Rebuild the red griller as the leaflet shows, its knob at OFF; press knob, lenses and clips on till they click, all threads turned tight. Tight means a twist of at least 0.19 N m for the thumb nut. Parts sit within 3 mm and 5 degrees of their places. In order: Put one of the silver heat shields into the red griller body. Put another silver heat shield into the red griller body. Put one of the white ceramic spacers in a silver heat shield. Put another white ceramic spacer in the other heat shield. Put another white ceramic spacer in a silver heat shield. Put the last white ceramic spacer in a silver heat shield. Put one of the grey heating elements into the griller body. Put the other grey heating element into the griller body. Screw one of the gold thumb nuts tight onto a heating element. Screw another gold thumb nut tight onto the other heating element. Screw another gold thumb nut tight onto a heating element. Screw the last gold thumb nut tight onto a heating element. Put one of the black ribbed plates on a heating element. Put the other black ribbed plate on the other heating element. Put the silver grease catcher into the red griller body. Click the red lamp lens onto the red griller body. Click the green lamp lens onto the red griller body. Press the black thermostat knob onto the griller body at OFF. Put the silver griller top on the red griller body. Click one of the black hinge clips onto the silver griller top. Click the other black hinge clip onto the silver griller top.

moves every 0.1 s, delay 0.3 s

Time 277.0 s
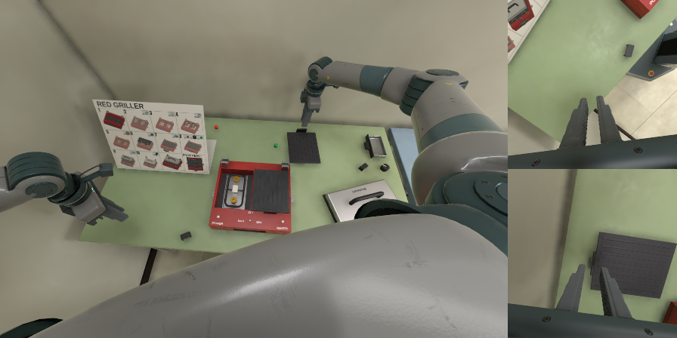C561 R561676406500600500499500400027e608581340 L400650287500600500569500427017e339567230

hold
hold
hold
R501509499
R502519499
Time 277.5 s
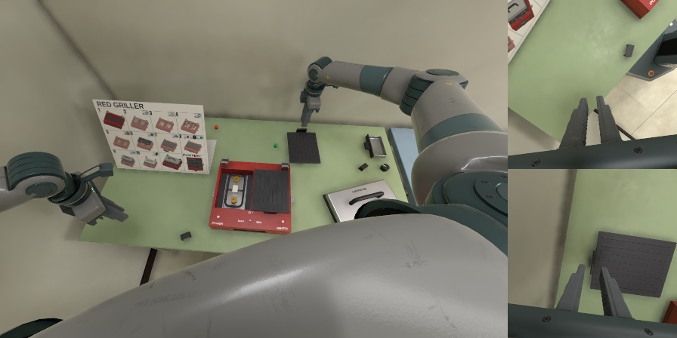C561 R560676405500600500499500400027e607581340 L400650287500600500569500427017e339567230

R502528498500499500500
R502530498
R501526499
R501520499
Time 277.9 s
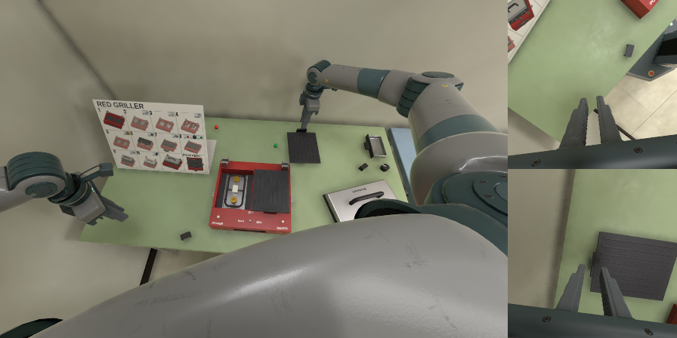C561 R561681405500600500499500400027e606582340 L400650287500600500569500427017e339567230

R500511499
hold
hold
R500499499500500500473
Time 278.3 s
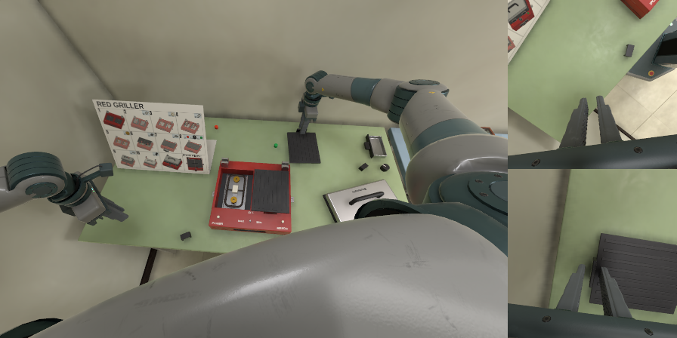C561 R561690405500600500500500400027e603587339 L400650287500600500569500427017e339567230

hold
hold
hold
hold
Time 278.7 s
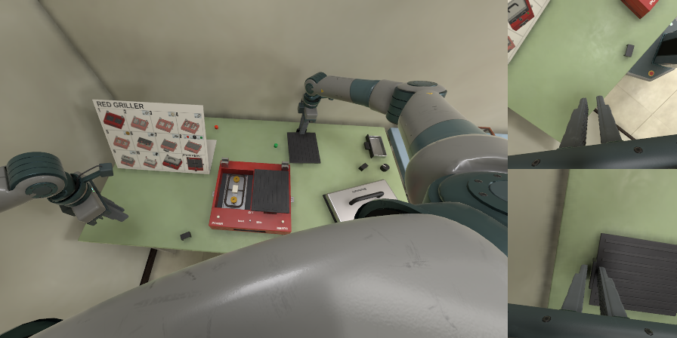C561 R561691405500600500500500400007e603588339 L400650287500600500569500427017e339567230

hold
R500486499
R500471499
R500449498500500500500
R499433496499499500500
R495429490499494500500e516466503
R489435483498488500500e513469502
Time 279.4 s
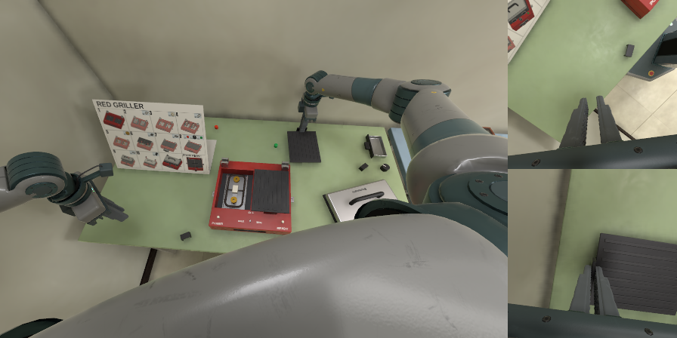C561 R561687405500600501500501400007e605586339 L400650287500600500569500427017e339567230

R481453473498479500500e509478501
R474471465498472500500
R470486459498468500500
R469493457498467500500
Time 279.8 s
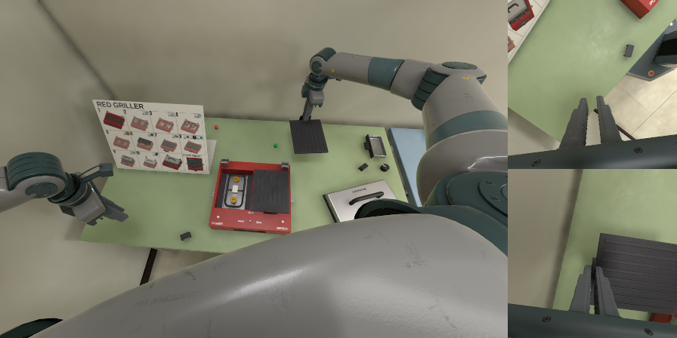C561 R559665403500600502506502400007e612574339 L400650287500600500569500427017e338567230

R469497457498467500500
R470498457498467499500
R470498457498467499500
R470498458498467499500
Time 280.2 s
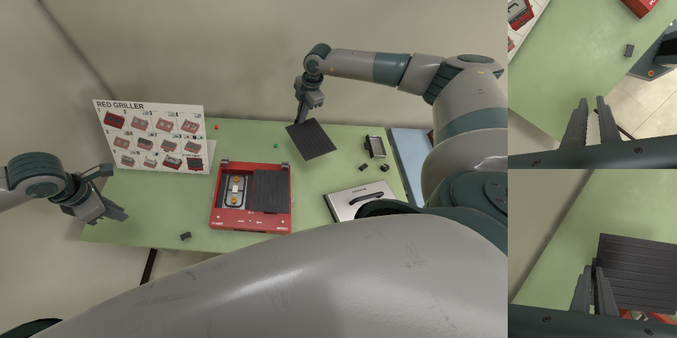C561 R549658390500600502543502410007e615571338 L400650287500600500569500427017e339567230

R470498458498467499500
R470498458498467499500
R470498458499467499500e481502511
R470498457499467499500e478502512
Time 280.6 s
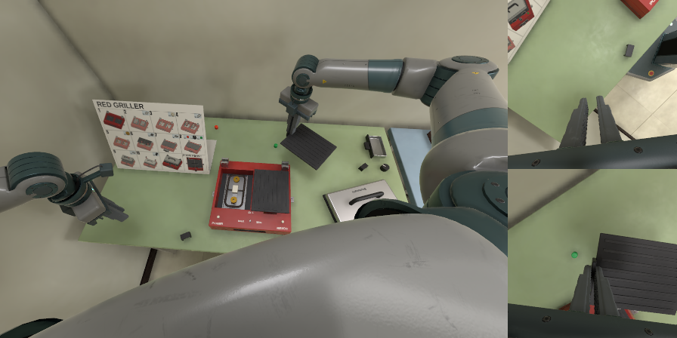C561 R538658375500600502576501435007e614572338 L400650287500600500569500427017e339567230

R470498457499467499500e476504512
R470498458499467499500e474505512
R470498458498467499500e471505513
R471498458498468498500e468505514
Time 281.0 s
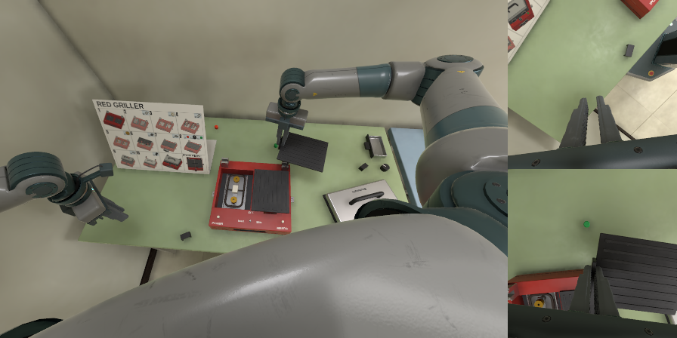C561 R526658360500600502596501473007e608573341 L400650287500600500569500427017e339567230

R471498458499468498500e465505514
R471498458499467498500e462505514
R471498458500467498500e460504514
R471498459500467498500e457505513
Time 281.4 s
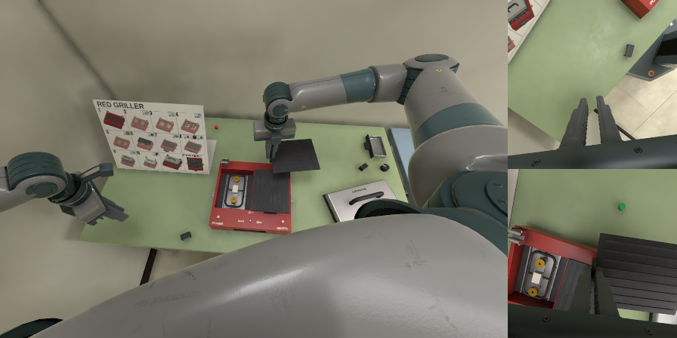C561 R515658345499600500599501515007e599575345 L400650287500600500569500427017e339567230

R470498459500467499500e455506511
R470498458500467499500e452503511
R471498458500467499500
R471498458501467499500
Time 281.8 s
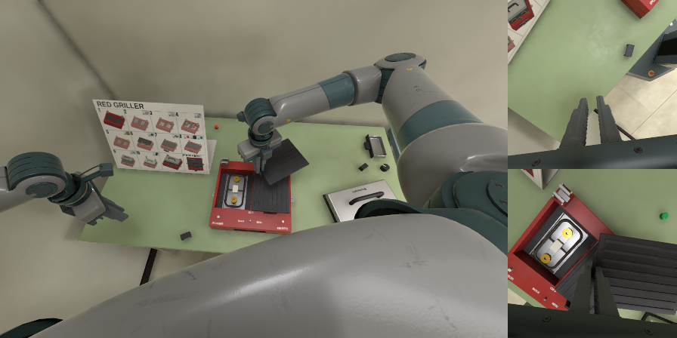C561 R504658330500600500584500554007e586578350 L400650287500600500569500427017e339567230

R471499459501467499500
R471502459501468499500
R473507462501470499500
R477514467501474500500
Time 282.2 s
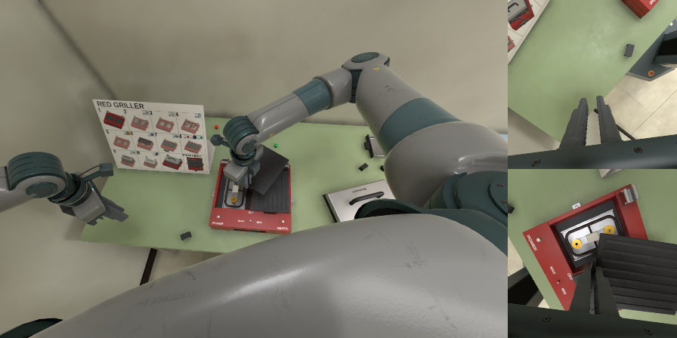C561 R493658315501600499554500584007e568579353 L400650287500600500569500427017e339567230

R485521477501481500500
R493526486501489500500
R498524494
R501519498
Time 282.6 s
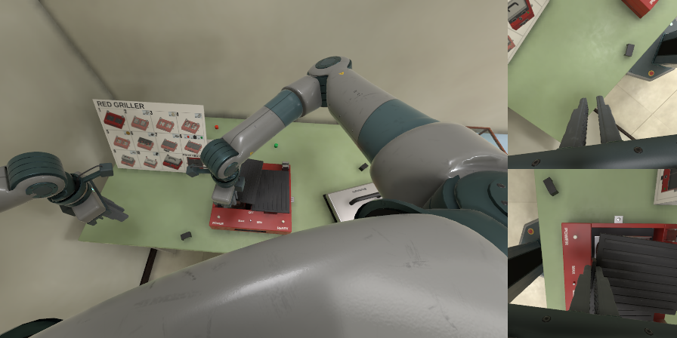C561 R483661302501600500517500598007e549582353 L400650287500600500569500427017e339567230

R501510500
R501503500
hold
hold
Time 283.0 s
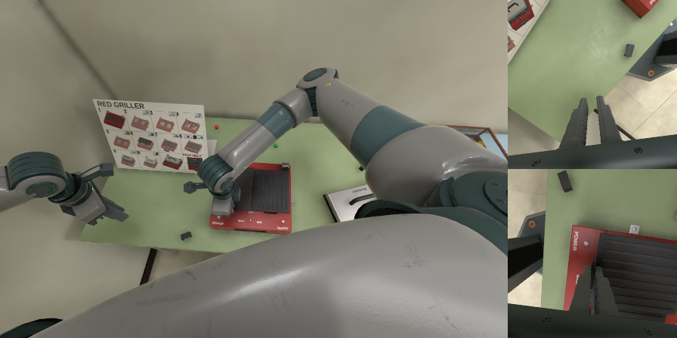C561 R481670298502600499508501600007e545588350 L400650287500600500569500427017e339567230

hold
R502498500502500501500
hold
hold
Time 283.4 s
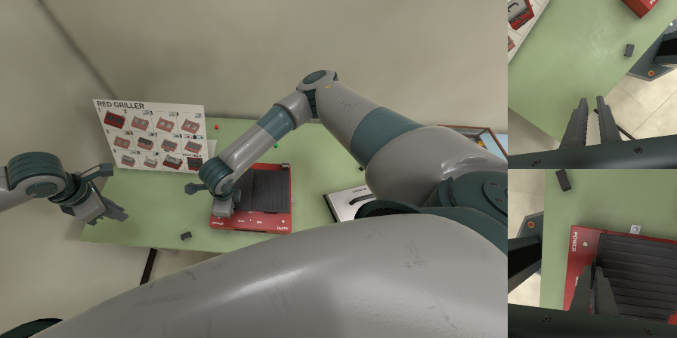C561 R481672298501600500508500600007e545589350 L400650287500600500569500427017e339567230

R501499501
R501500502
R501501503
R502502504
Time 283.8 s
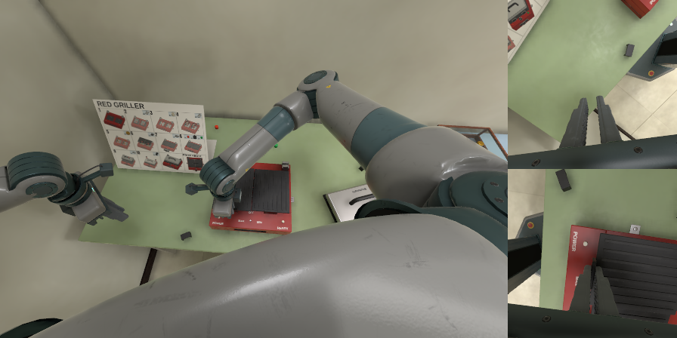C561 R481672298501600500508500600007e546589350 L400650287500600500569500427017e339567230

R502503504502500501500
R502503504
R502503503
R501503502502500500500
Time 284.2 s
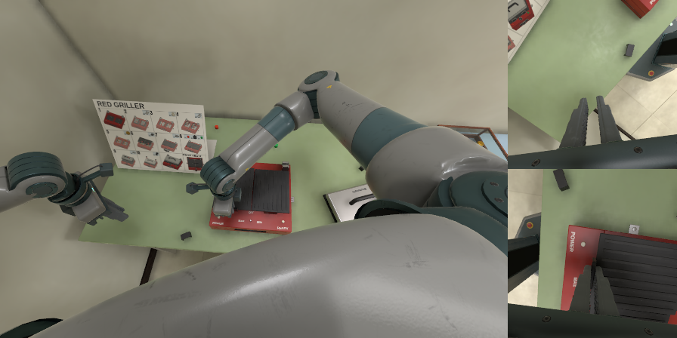C561 R481673299500600500508500600007e546589350 L400650287500600500569500427017e339567230

R501504501
R501504500
R501504500
R501503500
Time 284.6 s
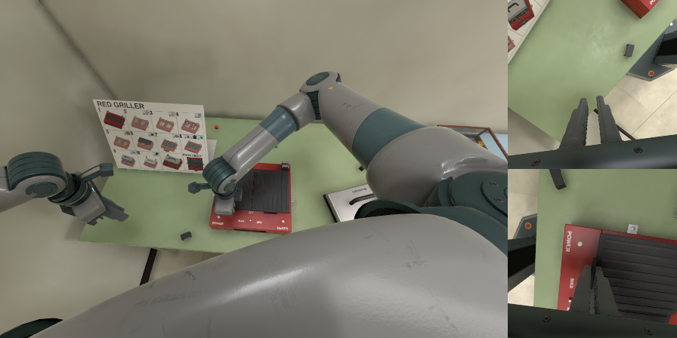C561 R481675300500600500508500600007e548590350 L400650287500600500569500427017e339567230

R501502500
R501501500
hold
hold
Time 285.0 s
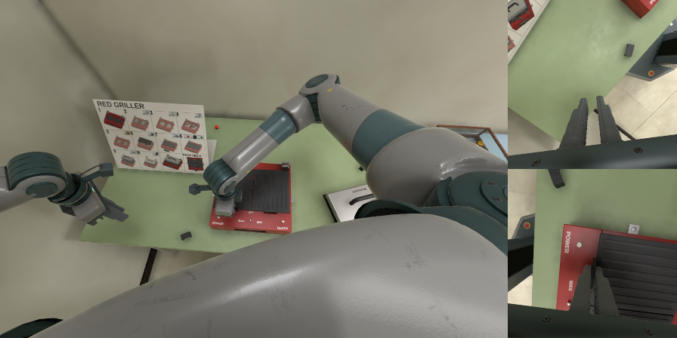C561 R481677301500600501508499600007e548591349 L400650287500600500569500427017e339567230

R501498499
hold
hold
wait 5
R501498500501500500510
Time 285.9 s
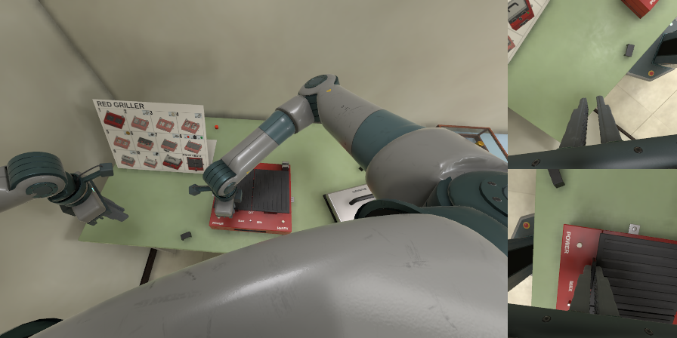C561 R481677300500600501508499600007e547591349 L400650287500600500569500427017e339567230

R501499500500500500500
hold
hold
hold
R503493500
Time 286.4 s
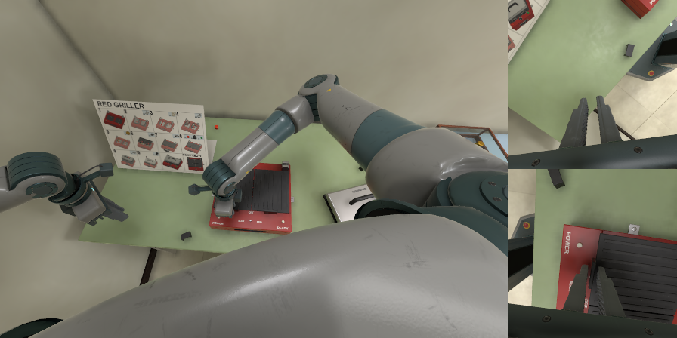C561 R481677301500600501508499600017e547591349 L400650288500600500569500427017e339567230

R504483502500501500503
R514474508500507501500
R529471515500516501500
R545478522500525500500
R556489529500531500505
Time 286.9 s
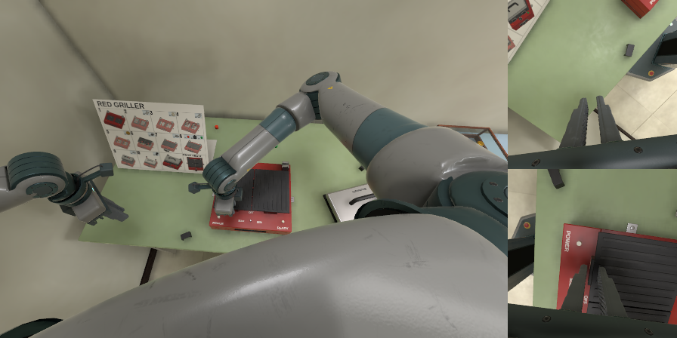C561 R481674301500600501509499600020e548590350 L400650288500600500569500427017e339567230

R562500532499535500500
R564505533499536500503
R565506533500536500500
R564506532500536500500
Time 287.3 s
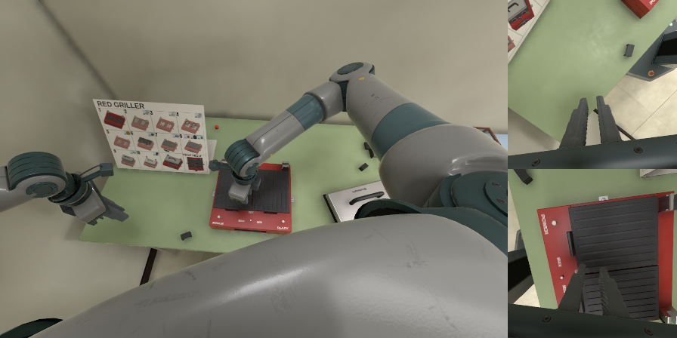C561 R497667310500600501540499592025e566585352 L400650288500600500569500427017e339567230

R564506533500537500500
R564506533500537500505
R564506533500537500500
R564506534500536500503
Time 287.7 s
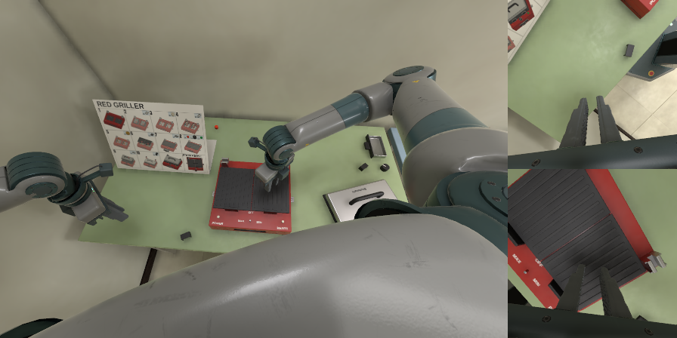C561 R520669322499600500576500565028e597582345 L400650287500600500569500427017e339567230

R564506534500536500500
R564505534500536499500e543480468
R563505533501536499500e537480470
R563505533501536500505e531481472
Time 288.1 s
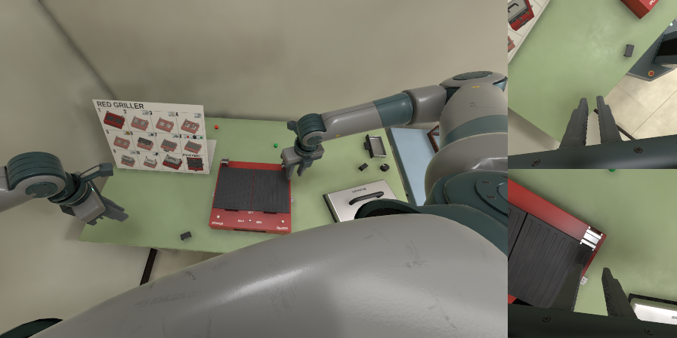C561 R543672335499600500597501523036e621577332 L400650288500600500569500427017e339567230

R563506533500537500500
R563506533500537500503
R563505533500537500500
R563505533500536500503
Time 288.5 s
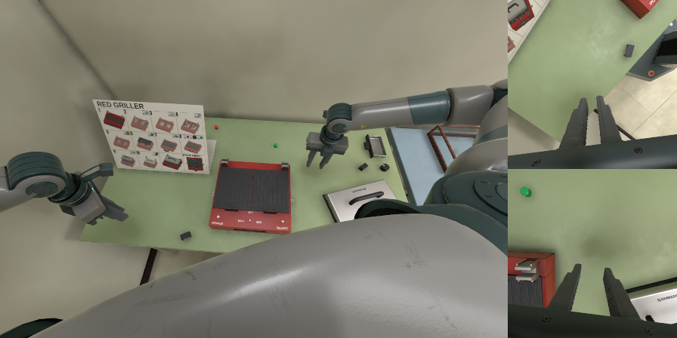C561 R566674347499600500597501477041e636570320 L400650288500600500569500427017e339567230

R563505534501536499500
R563505533501536499500
R563505533500536499500
R563505533500537500505
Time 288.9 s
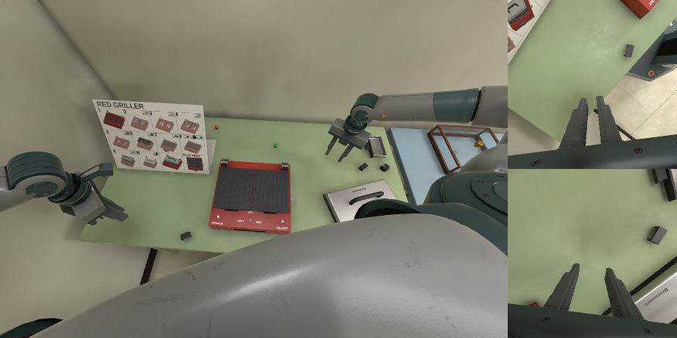C561 R589677360499600499577500436047e643565312 L400650288500600500569500427017e338567230

R562506533501536500500
R561506532501535499500
R556506530501532499500e491507512
R548508526500528499500
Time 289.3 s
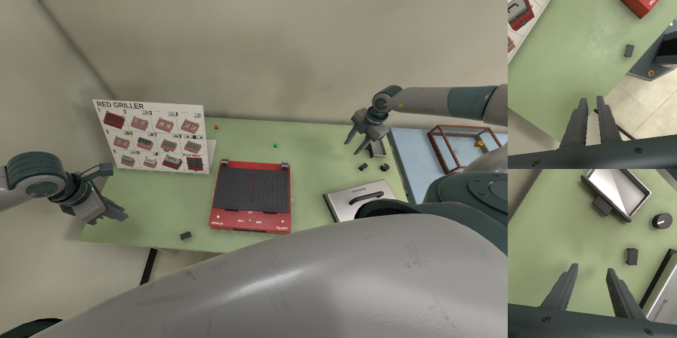C561 R612679372499600499539500408052e645564309 L400650288500600500569500427017e338567230

R536510519501521499500
R521511511501513499503
R510508504501506499500
R503503501
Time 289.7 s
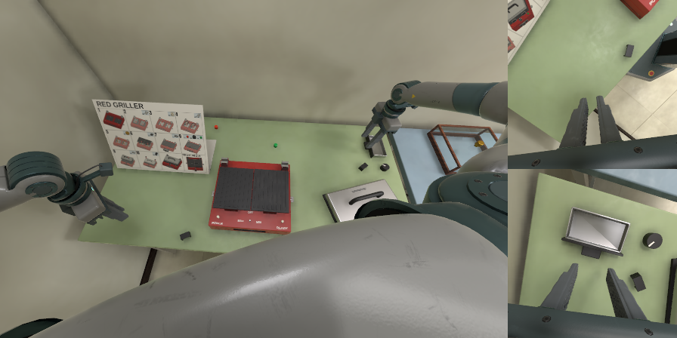C561 R632682383499600499501499400052e643567312 L400649288500600500569500427017e338567230

R501500499
hold
hold
hold
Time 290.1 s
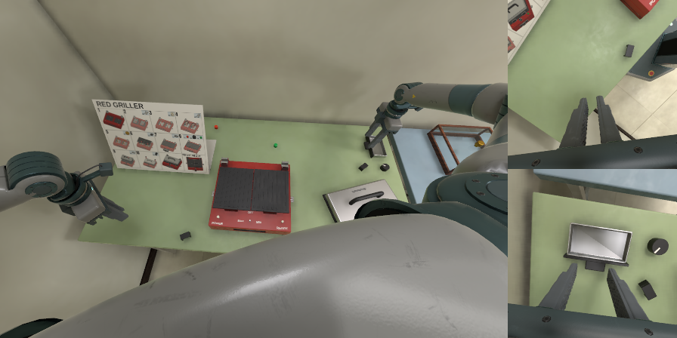C561 R636685385499600500493500400055e640569314 L400649288500600500569500427017e338567230

hold
R500505497
R500511495500501499500
R500516495
R500517496
R500516497
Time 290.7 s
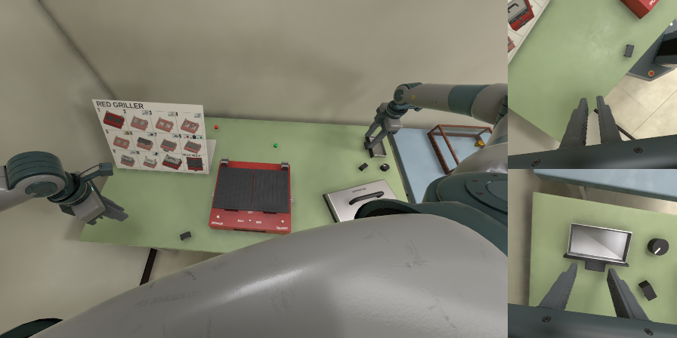C561 R636685385499600500493500400055e640570314 L400649288500600500569500427017e338567230

R500513498
R499507499
hold
hold
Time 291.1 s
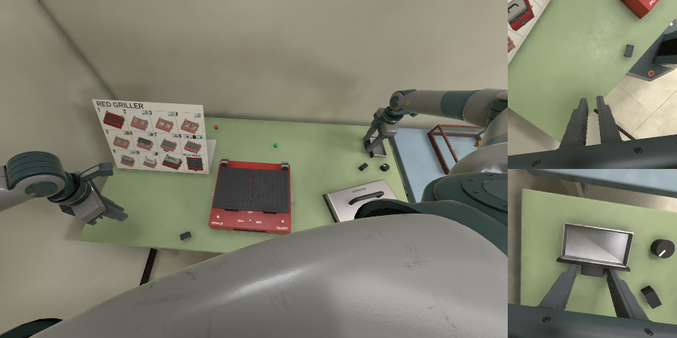C561 R636692384500600500492500400055e638573315 L400649288500600500569500427017e338567230

R500498499500500500475
hold
hold
hold
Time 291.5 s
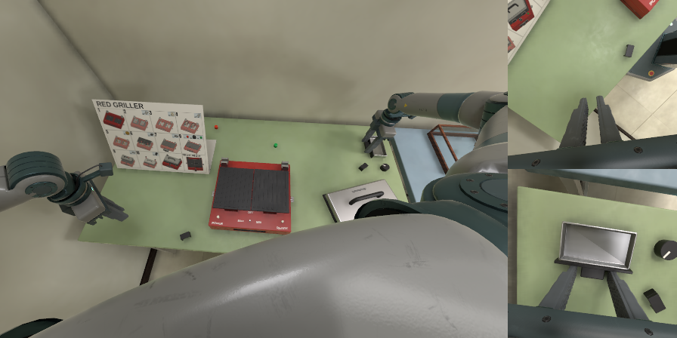C561 R636694384500600500492500400055e638574316 L400649288500600500569500427017e338567230

R499499498
hold
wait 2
R500487499
R500473499
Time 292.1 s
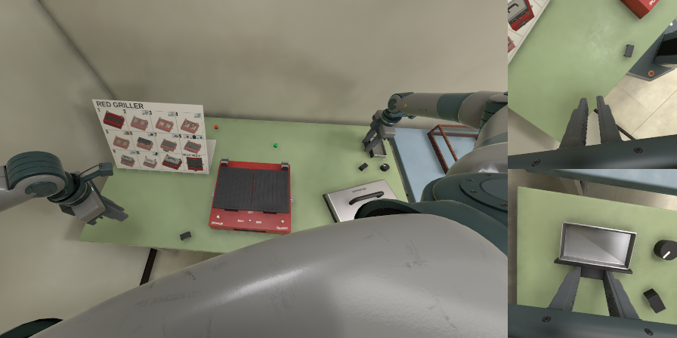C561 R636694384500600500492500400039e638574316 L400649288500600500569500427017e338567230

R500454500
R499440499
R499433498
R499431498
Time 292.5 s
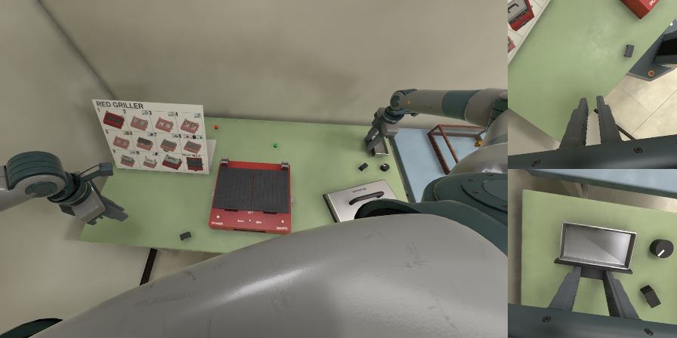C561 R636689383500600500492500400039e639572315 L400649287500600500569500427017e338567230

R500431499
R499431499
R499432499
R499432499
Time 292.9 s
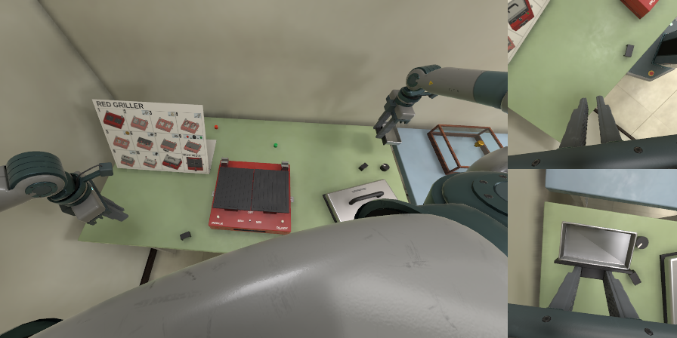C561 R636665384500600500492500400039e646561308 L400649288500600500569500427017e338567230

R499432499
R500432499
R499435499
R499442499
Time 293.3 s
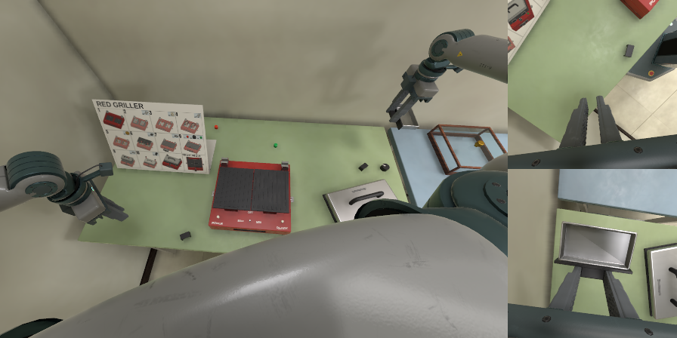C561 R636641384500600500492500400039e650554302 L400649288500600500569500427017e338567230

R499461498
R500480498
hold
hold
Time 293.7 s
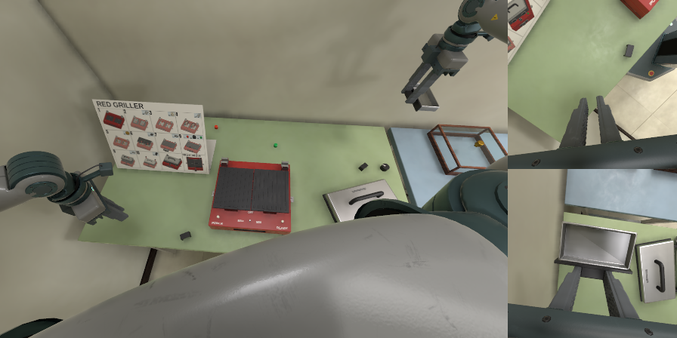C561 R636618384500600500492500400039e652550300 L400649288500600500569500427017e338567230

hold
hold
hold
R499498498
hold
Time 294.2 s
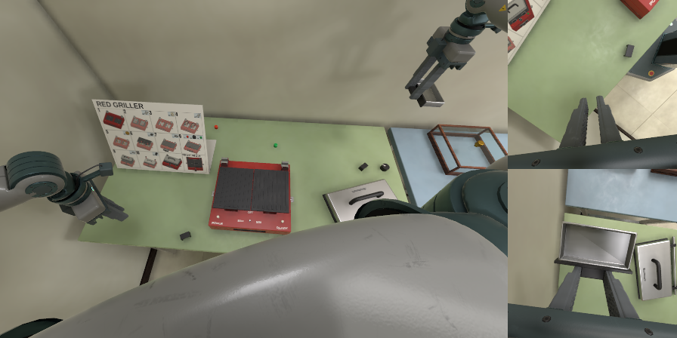C561 R636616384500600500492500400039e652550300 L400649288500600500569500427017e338567230

R499498498
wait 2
L501492502
L504485508
L511486522
L518493536
L523503546
L525509548
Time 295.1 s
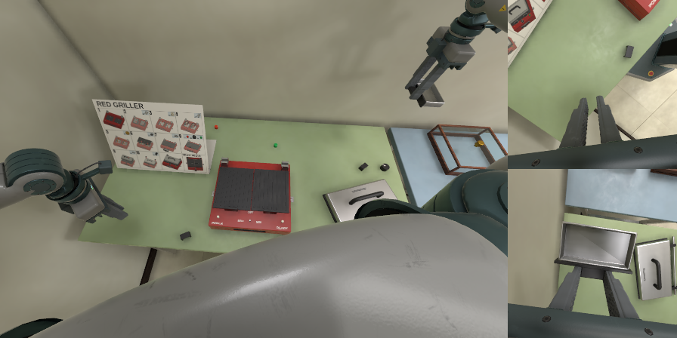C561 R636616384500600500492500400039e652550300 L400647289500600500569500427017e338566232

L522510542500500499500
L517509532
L509505518
hold
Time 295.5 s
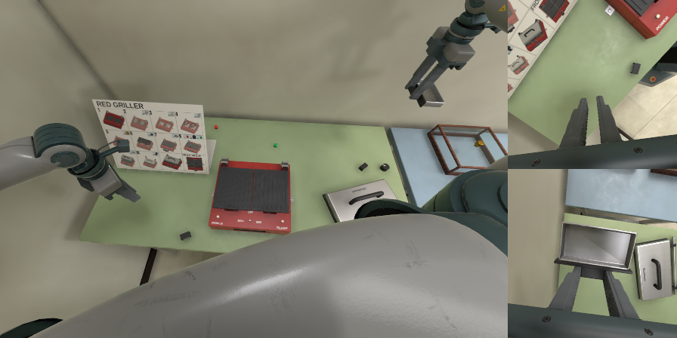C561 R636616384500600500492500400039e652550300 L408647304500600500569500427017e344570249

hold
R499498498
hold
hold
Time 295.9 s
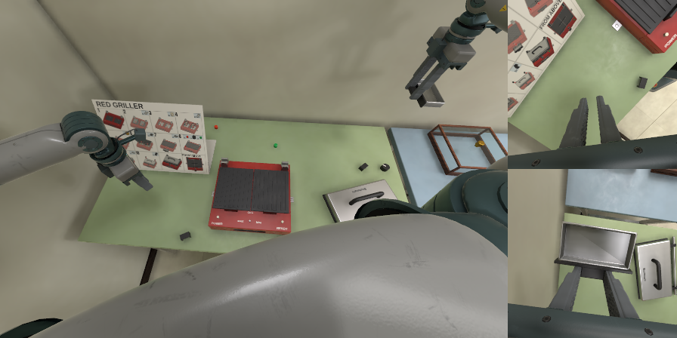C561 R636616383500600500492500400039e652549299 L412649312501600499569499427017e348572257

B499502494
B498506485
B498511474
B497515464
